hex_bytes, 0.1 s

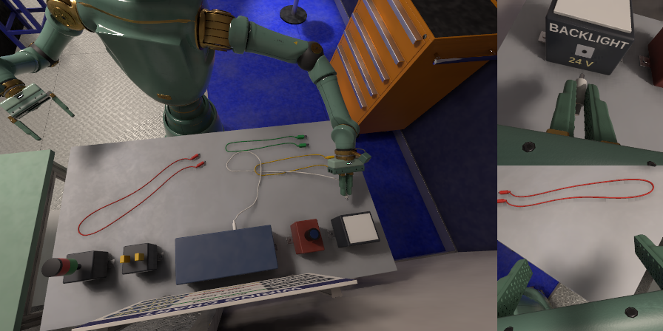R -609 668 415, 63 57 -53, -64 0 -77, 110. L 379 771 232, 12 56 -82, -99 -1 -15, 11. Base. Camera 840, 4 92 39, 100 -4 0

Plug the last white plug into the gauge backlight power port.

80080080080080080000080C8038618017F27FFFED800800800
